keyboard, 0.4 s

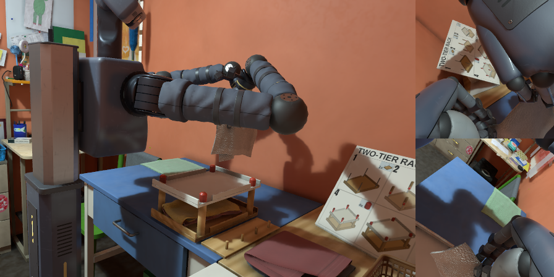R 74 133 1032, 4 100 -3, -71 5 71, 0, tips 14 36 125, 20 52 126, 4 51 127, -13 49 123, -28 50 110. L 162 130 1117, 3 100 -4, -71 5 70, 0, tips 15 -34 124, 22 -48 125, 4 -46 125, -13 -47 122, -28 -49 109. Base. Camera 432, 1 18 98, 100 -7 0

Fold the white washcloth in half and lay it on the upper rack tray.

R> d19 r1 s46 k1 l1 x1 L> d19 r1 s46 k1 l1
